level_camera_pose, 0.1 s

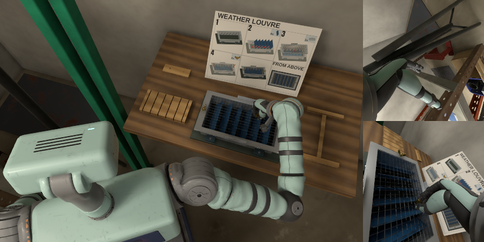R 245 980 513, 0 100 0, -42 0 91, 6, tips 13 29 105, 18 47 105, 4 49 106. L -515 1230 378, -58 49 -65, 51 -40 -76, 81, tips 13 10 103, 18 -89 104, 3 -90 105. Base. Camera 1968, -4 89 45, 100 5 0
R561745378500600500458500591006t500500500i500500500m500500500 L371808345442549435551460424081t500500500i500500500m500500500 B500500500

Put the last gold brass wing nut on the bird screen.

R573745374499600500461500592000t500507498i500497499m500496498
